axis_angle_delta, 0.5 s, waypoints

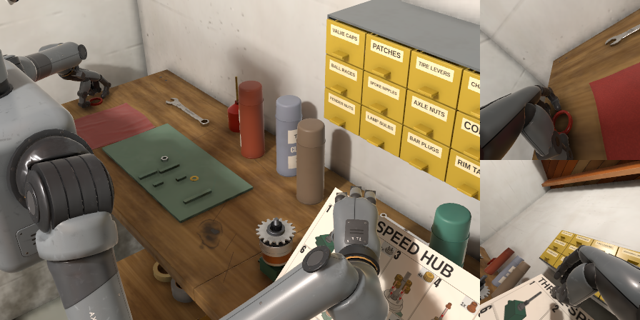R 472 -359 1131, 62 55 -56, 40 39 83, 12, tips 17 32 124, 25 61 124, 6 61 124, -14 61 121. L 503 762 901, 1 0 -100, -92 -39 -1, 28, tips 17 -16 108, 27 -77 109, 6 -44 75, -13 -40 67. Base. Camera -139 -918 1780, 48 69 -54, 80 -60 -5

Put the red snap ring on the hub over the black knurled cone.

right position: 0.1 0.0 0.0; thumb: 0.0 0.0 0.0; index: 0.0 0.0 0.0; middle: 0.0 -0.1 0.0; ring: 0.0 0.0 0.0
left position: 0.0 0.0 0.1; rotation: -0.32 -0.06 -0.94 0.3; gripper: 2.1; thumb: 0.0 -0.4 0.0; index: 0.0 0.5 0.0; middle: 0.0 0.0 -0.1; ring: 0.0 0.0 0.0
base: 0.0 0.0 0.0
